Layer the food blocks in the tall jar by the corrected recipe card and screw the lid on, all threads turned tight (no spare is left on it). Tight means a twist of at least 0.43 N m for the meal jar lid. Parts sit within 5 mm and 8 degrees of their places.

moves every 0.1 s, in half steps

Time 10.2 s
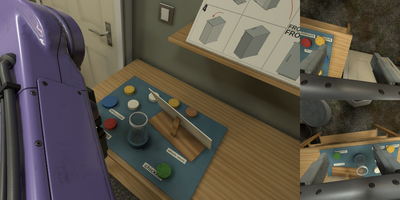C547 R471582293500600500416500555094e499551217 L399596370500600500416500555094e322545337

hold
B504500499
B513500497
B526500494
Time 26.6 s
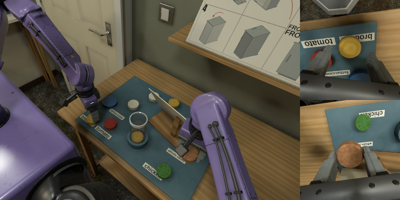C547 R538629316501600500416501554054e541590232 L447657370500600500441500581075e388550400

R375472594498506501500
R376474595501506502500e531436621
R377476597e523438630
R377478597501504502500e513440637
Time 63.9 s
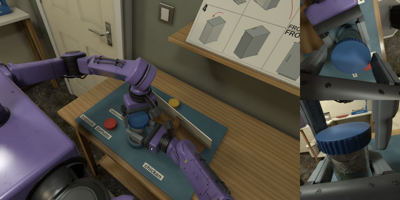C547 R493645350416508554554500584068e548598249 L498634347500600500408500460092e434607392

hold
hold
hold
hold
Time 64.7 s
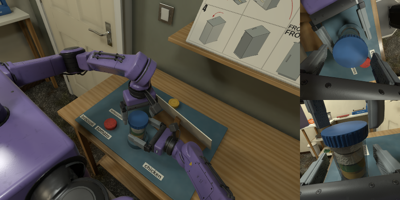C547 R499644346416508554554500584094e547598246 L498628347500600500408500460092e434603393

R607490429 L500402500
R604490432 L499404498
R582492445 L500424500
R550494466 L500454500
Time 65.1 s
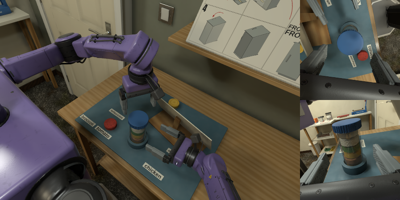C547 R515643336416508554554500584094e543597237 L498614347500600500408500460092e435590393

hold
hold
hold
hold
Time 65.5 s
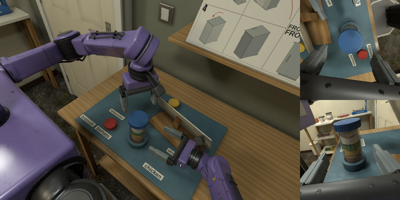C547 R516643335416508554554500584094e543597235 L498613347500600500408500460092e435588393

hold
hold
hold
hold
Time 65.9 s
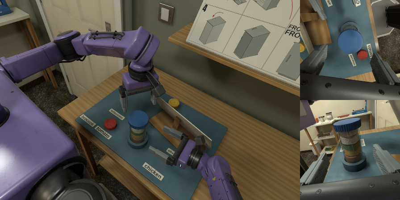C547 R516643335416508554554500584094e543597235 L498613347500600500408500460092e435588393

hold
hold
hold
hold
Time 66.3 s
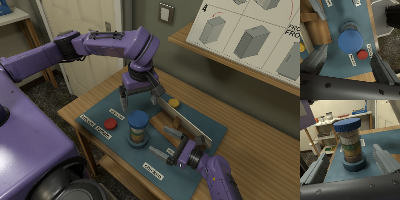C547 R516643335416508554554500584094e543597235 L498613347500600500408500460092e435588393

done
